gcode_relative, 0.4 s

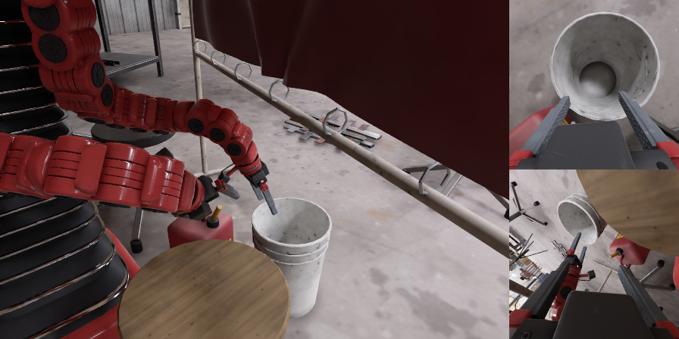R 387 313 560, -37 66 -65, -45 -74 -49, 80. L 274 566 392, 13 34 -93, 97 -25 5, 80. Camera 894 -14 978, -66 57 -48, 65 76 0

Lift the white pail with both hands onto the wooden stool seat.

T1 G91 G1 X-29.3 Y2.7 Z-15.0 A0.1 B-1.8 C0.0 S80.0
T2 G91 G1 X-42.4 Y36.7 Z-16.5 A0.8 B1.3 C4.8 S80.0
